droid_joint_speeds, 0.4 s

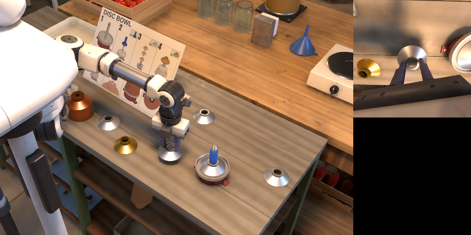R joints -44 84 101 126 101 85 83, 598 -125 60, 0 1 -100, 25 -97 -1, 35. Torso joints 688. Base. Camera -151 -725 1087, 58 44 -68, 62 -79 1

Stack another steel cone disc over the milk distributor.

[0.32, 0.19, -0.44, -0.12, -0.42, 0.24, -0.15, 0.80, -0.001, 0.000, 0.000, 0.000]
